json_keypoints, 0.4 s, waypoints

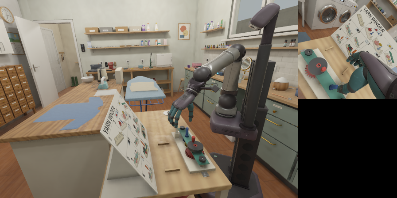R 262 510 139, 2 0 -100, 56 83 1, 80, tips 15 -1 124, 21 94 126, 4 94 126, -13 95 121, -28 95 107. Base. Camera 132 1104 469, 43 -84 -33, -90 -44 -4
{"arm": {"points": [260.2, 509.7, 258.8, 233.8, 468.3, 138.5, 290.1, 550.7, 139.2], "thumb": [14.8, -0.7, 124.4], "index": [21.4, 94.0, 125.8], "middle": [3.7, 94.1, 125.7], "ring": [-12.9, 94.6, 121.1], "little": [-27.6, 94.8, 107.1]}, "base": [0.0, 0.0, 0.000]}

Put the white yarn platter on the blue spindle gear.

{"arm": {"points": [372.3, 396.5, 239.7, 354.0, 349.7, 119.8, 405.7, 435.2, 120.1], "thumb": [14.8, -0.6, 124.4], "index": [21.4, 94.1, 125.8], "middle": [3.7, 94.2, 125.7], "little": [-27.5, 95.1, 107.2]}, "base": [0.0, 0.1, 0.000]}
